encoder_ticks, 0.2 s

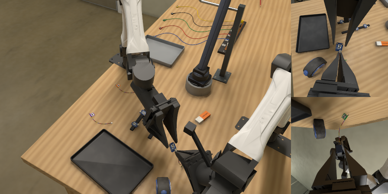R joints 47 10 128 -28 68 -12, 345 94 910, 31 90 -30, -95 30 -7, 29. L joints 4 20 106 62 45 69, 353 129 895, -15 -70 -70, -94 32 -12, 4. Camera 721 296 1544, -54 -42 -73, -62 79 0
2587,2156,3501,1724,2816,1916,29,2094,2276,3258,2751,2556,2833,4

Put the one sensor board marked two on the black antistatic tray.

2582,2130,3527,1729,2809,1915,29,2094,2276,3258,2751,2556,2833,0
